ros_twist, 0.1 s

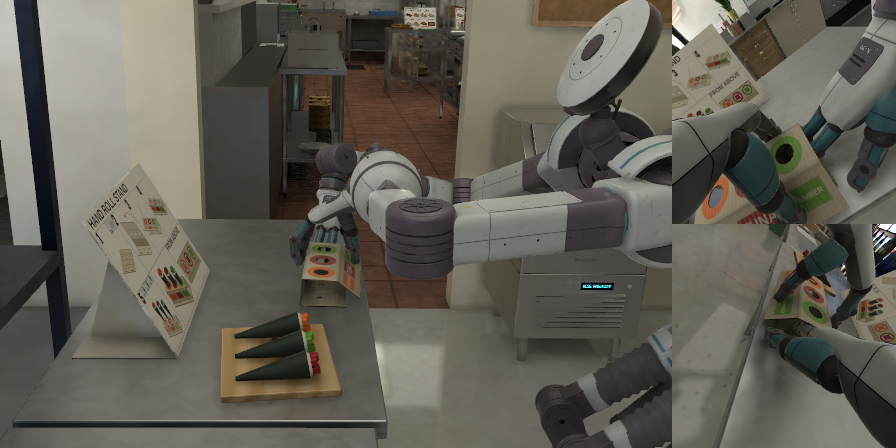R 720 -263 -8, 1 -9 -100, 22 97 -8, 60, tips 89 108 107, 46 180 115, 9 196 118. L 722 -116 50, -1 1 -100, -100 1 1, 108, tips 22 6 153, 30 -123 156, 6 -124 155. Base. Camera 673 1485 660, 2 -95 -31, -100 -3 2

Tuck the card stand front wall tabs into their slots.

right_twist: {linear: {x: 0.000, y: 0.000, z: 0.000}, angular: {x: 0.00, y: 0.00, z: 0.00}}
right_gripper: {position: 0.045}
right_thumb: {thumb_x: 0.000, thumb_y: 0.000, thumb_z: 0.000}
right_index: {index_x: 0.000, index_y: 0.000, index_z: 0.000}
right_middle: {middle_x: 0.000, middle_y: 0.000, middle_z: 0.000}
left_twist: {linear: {x: 0.000, y: 0.000, z: 0.000}, angular: {x: 0.00, y: 0.00, z: 0.00}}
left_gripper: {position: 0.093}
left_thumb: {thumb_x: 0.000, thumb_y: 0.000, thumb_z: 0.000}
left_index: {index_x: 0.000, index_y: 0.000, index_z: 0.000}
left_middle: {middle_x: 0.000, middle_y: 0.000, middle_z: 0.000}
cmd_vel: {linear: {x: 0.000, y: 0.000}, angular: {z: 0.00}}
